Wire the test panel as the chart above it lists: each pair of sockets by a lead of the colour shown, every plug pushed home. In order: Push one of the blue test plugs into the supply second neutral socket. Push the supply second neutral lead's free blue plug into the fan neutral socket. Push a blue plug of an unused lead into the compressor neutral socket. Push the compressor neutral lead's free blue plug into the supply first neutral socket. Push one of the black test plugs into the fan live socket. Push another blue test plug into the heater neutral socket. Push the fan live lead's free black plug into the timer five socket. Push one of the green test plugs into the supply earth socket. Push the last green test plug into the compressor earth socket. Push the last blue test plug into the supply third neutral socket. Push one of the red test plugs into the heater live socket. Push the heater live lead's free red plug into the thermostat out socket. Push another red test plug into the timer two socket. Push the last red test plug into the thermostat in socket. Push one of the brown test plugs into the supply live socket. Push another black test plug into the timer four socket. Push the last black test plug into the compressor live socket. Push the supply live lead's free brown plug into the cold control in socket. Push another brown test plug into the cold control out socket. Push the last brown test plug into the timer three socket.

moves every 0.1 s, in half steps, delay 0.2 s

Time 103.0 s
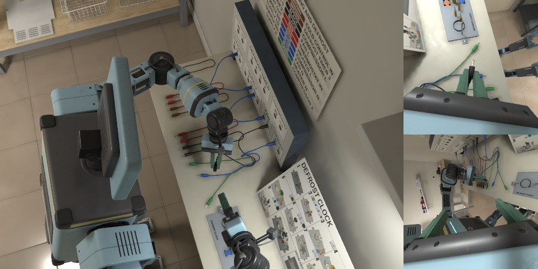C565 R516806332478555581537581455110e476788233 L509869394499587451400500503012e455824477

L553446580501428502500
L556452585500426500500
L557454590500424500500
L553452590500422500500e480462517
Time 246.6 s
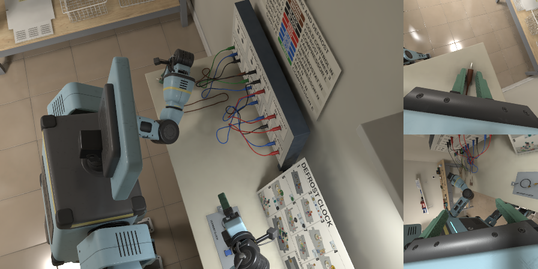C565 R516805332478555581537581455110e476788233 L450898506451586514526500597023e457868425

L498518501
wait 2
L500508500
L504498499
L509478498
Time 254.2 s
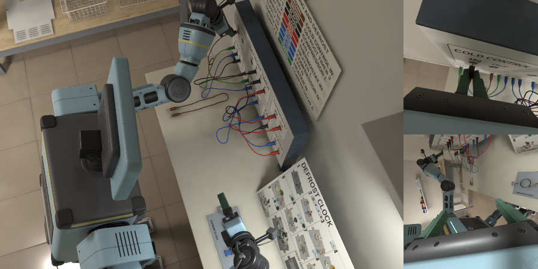C565 R516805332478555581537581455110e476788233 L526836520550586514528500404012e472827451

L521502504
L524502505
L524502505
L526502505
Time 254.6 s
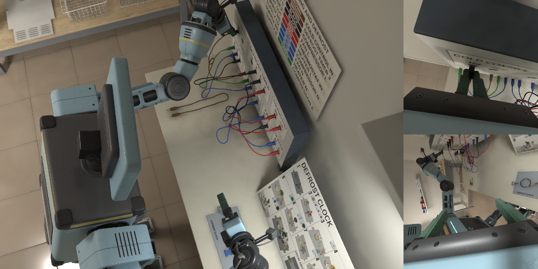C565 R516805332478555581537581455110e476788233 L528836521549586514528499404011e472826452

L528502507
L504504502500500500500
hold
hold
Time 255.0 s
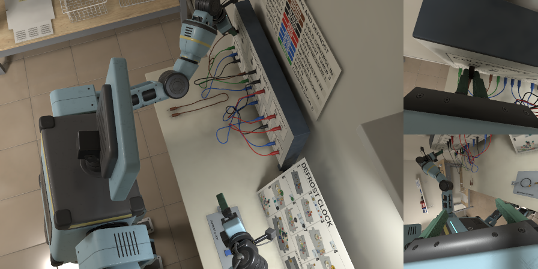C565 R516805332478555581537581455110e476788232 L528836521548587513528499404011e471825453

hold
hold
hold
L503502500500500500500
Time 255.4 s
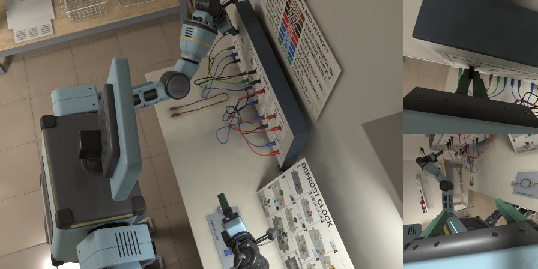C565 R516805332478555581537581455110e476788233 L528836521548587513528499404011e472825452

hold
hold
hold
L500500500
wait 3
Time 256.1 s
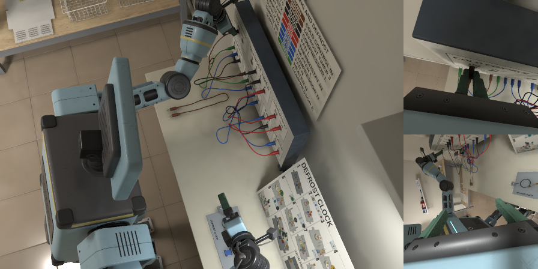C565 R516806332478555581537581455110e476788233 L528836521548587513528499404011e472825452

L500500500500500500512
hold
hold
hold
hold
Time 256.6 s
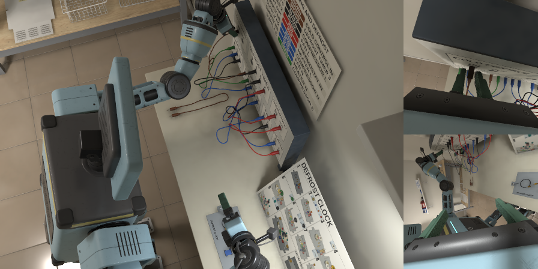C565 R516805332478555581537581455110e476788233 L528836521548587513528499404023e472825452

Le494510509
L501500502e487522520
L500502503e482526526
Le480526527
L498498501500500497500e479522528
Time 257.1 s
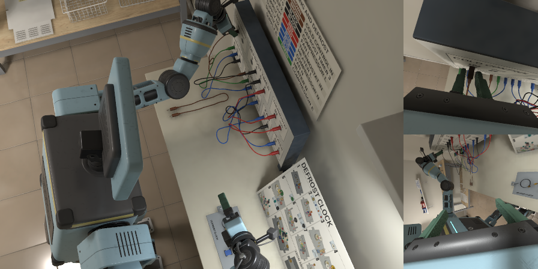C565 R516806332478555581537581455110e476788233 L528836521548587514528499404023e469829456

Le477522530
Le478516531
L500502500e477516532
Le477510532
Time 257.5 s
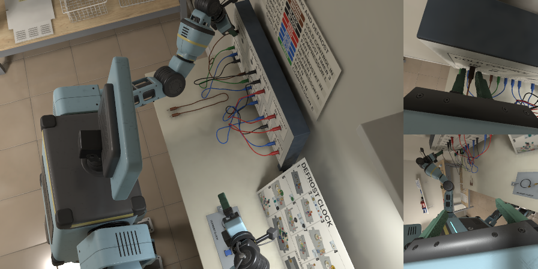C565 R516806332478555581537581455110e476788233 L528836521548586514528500404023e464833462

Le477508532
L498500501e475506534
Le475504534
Le474502532
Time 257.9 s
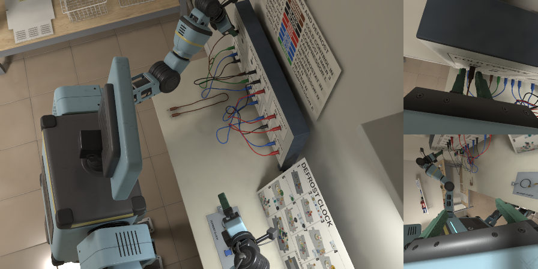C565 R516806332478555581537581455110e476788233 L528836521548587514528499404023e459836469

L500500500e474500532
Le474496532
L500498500e474492532
Le474490532
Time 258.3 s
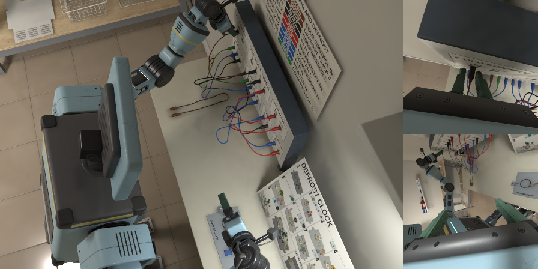C565 R516806332478555581537581455110e476788233 L528836521548587514528499404023e453835476

L500498500e473488530
Le474486529
Le473484528
Le475482526
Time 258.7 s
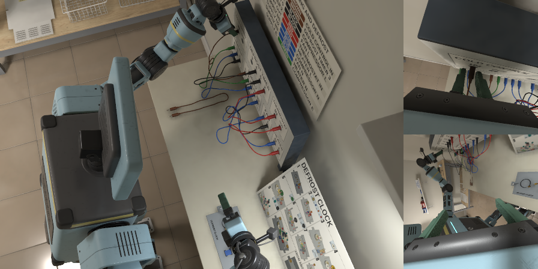C565 R516805332478555581537581455110e476788233 L528836521548587514528499404023e447833483

L501496502e476480525
Le475478524
Le476478521
Le477476520
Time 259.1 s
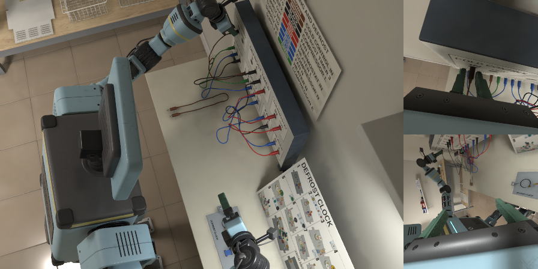C565 R516806332478555581537581455110e476788233 L528837521548587513528499404023e441829488

L499502498500500500500e479476518
L500498500e478474517
Le481472514
Le482472513
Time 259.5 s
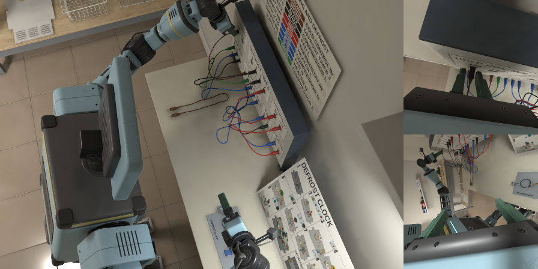C565 R516805332478555581537581455110e476788233 L528836521548586514528499404023e436823492

Le482470513
L499498498e486474511
L490494497e483486510
L478484494500502500500
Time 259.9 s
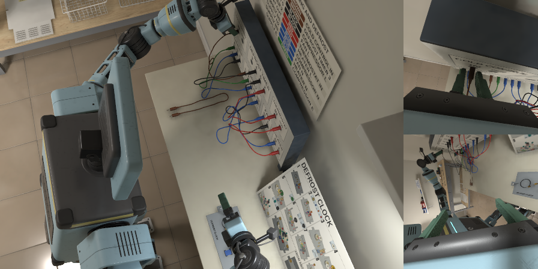C565 R516806332478555581537581455110e476788233 L528837521548587513528499404023e433817495

L458478484500508500500
L440472473500518500500
L425480456500538500500
L418490441498556501500
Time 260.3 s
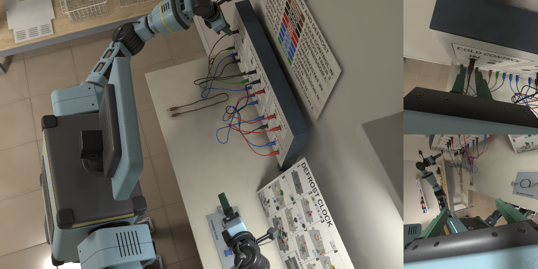C565 R516805332478555581537581455110e476788233 L520832517549587510522499402023e424816499

L412496433497566502500
L410498427497572502500
L410498427498574501500e433490510
L409500428500574503500
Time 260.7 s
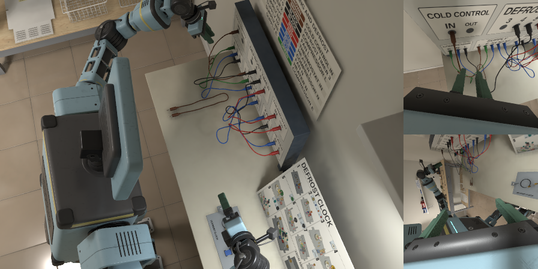C565 R516805332478555581537581455110e476788233 L501831503547587486475498403023e407817503

L409500428500574503500
L412504429498576504500e457486502
L420514437498576504500e473492500
L434530445501576504500e490504500
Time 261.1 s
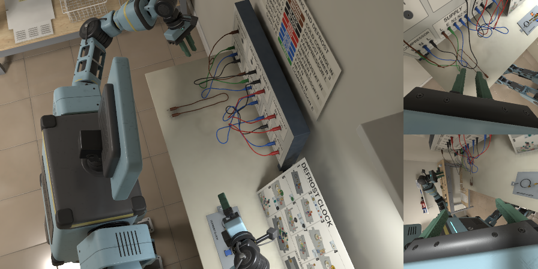C565 R516806332478555581537581455110e476788233 L481831487531588463428496431023e395814503

L450548453501578504500
L460558460501578504500
L465560464501578502500
L465562464502578503500
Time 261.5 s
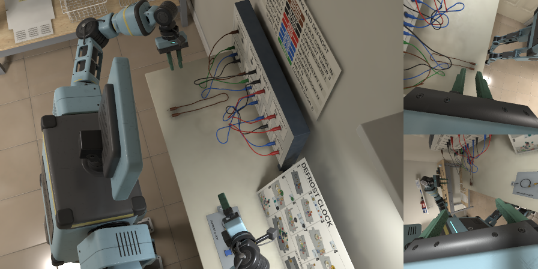C565 R516806332478555581537581455110e476788233 L469840476503588453402494482023e395817503

L464564465502576503500
L465564466502576503500
L465562466504578502500
L466562468504576499500e526514495
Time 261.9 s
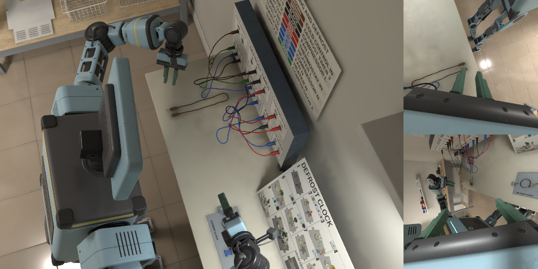C565 R516805332478555581537581455110e476788233 L461854468475589461409492540023e402823503

L466562468503576500500e525502496
L466560468503576500500e526500495
L467560470504576499500e528502494
L468562471504576499500e531504494
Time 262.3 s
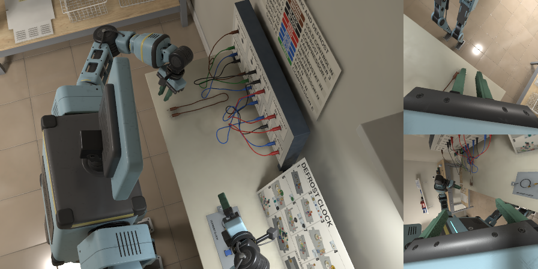C565 R516805332478555581537581455110e476788233 L454868460458589484446490584023e408825502

L475560476503572498500e530508493
L486558485502564499500e530506493
L514554509502544499500e527504492
L541548534502524499500
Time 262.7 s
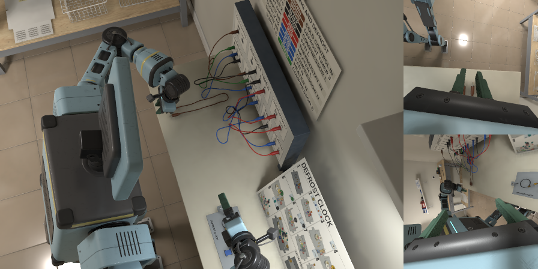C565 R516805332478555581537581455110e476788233 L448881455457590510498488599023e415826500

L561544552499510498500
L566540555
L554528545500500500500
L534518529
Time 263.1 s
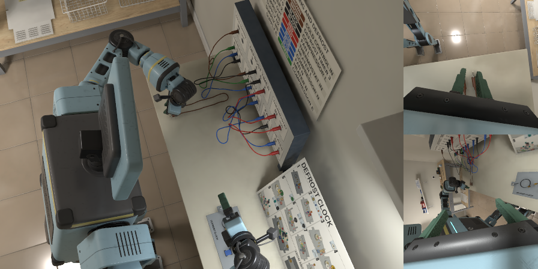C565 R516806332478555581537581455110e476788233 L460891465458590515510488599023e419828498

L515508514
L504502505
hold
hold
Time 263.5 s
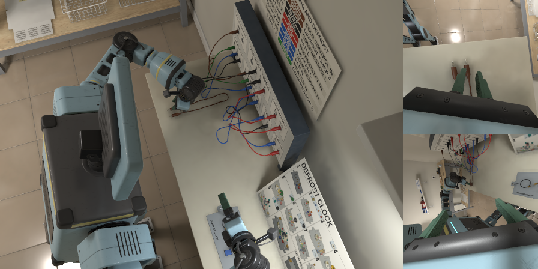C565 R516805332478555581537581455110e476788233 L464894469458590515510488599023e421829498

hold
L498506497500498500507
L494512495499496498500
L492520496
L494524499
L497520500
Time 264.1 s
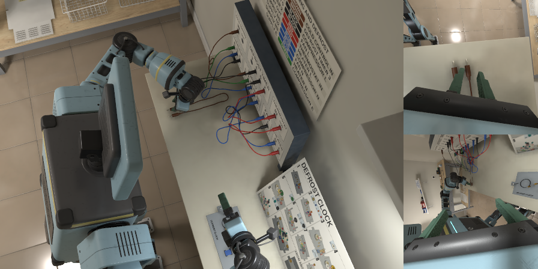C565 R516806332478555581537581455110e476788233 L463895469459590514508488599030e420830498

L500514500
hold
hold
L500504500
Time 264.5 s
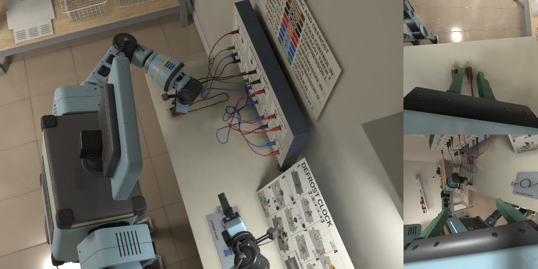C565 R516805332478555581537581455110e476788233 L463899469459590514508488599030e420831497

hold
L500504500502500499470
L500502500
L500502500
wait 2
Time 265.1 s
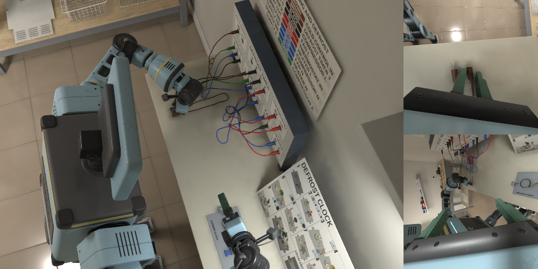C565 R516806332478555581537581455110e476788233 L463899469459590514508488599013e420832497

hold
hold
L500488500
L496476498
L488462487
